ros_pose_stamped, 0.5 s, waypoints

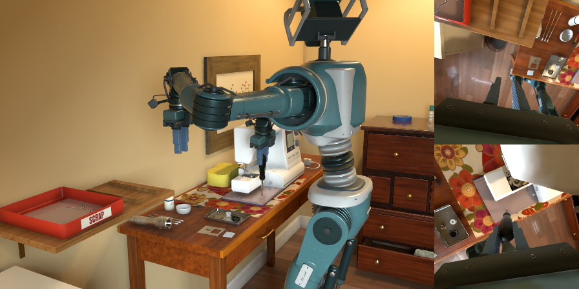R 315 -181 948, 12 -24 -96, -20 -96 21, 25. L 358 328 1095, 1 -1 -100, 1 -100 1, 24. Base. Camera -365 1397 1382, 48 -85 -21, -87 -49 -2
right_pose: {position: {x: 0.3150, y: -0.1807, z: 0.9480}, orientation: {x: 0.986, y: -0.095, z: 0.073, w: 0.114}}
right_gripper: {position: 0.0253}
left_pose: {position: {x: 0.3582, y: 0.3279, z: 1.0953}, orientation: {x: 1.000, y: 0.003, z: 0.003, w: 0.003}}
left_gripper: {position: 0.0243}
base: {forward: 0.0000, left: 0.0000, turn_left: 0.000}

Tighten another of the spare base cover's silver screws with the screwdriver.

right_pose: {position: {x: 0.3141, y: -0.1827, z: 0.9460}, orientation: {x: 0.786, y: -0.604, z: 0.121, w: 0.059}}
right_gripper: {position: 0.0003}
left_pose: {position: {x: 0.3583, y: 0.3275, z: 1.0950}, orientation: {x: 1.000, y: 0.003, z: 0.003, w: 0.002}}
left_gripper: {position: 0.0248}
base: {forward: -0.0002, left: -0.0001, turn_left: 0.000}
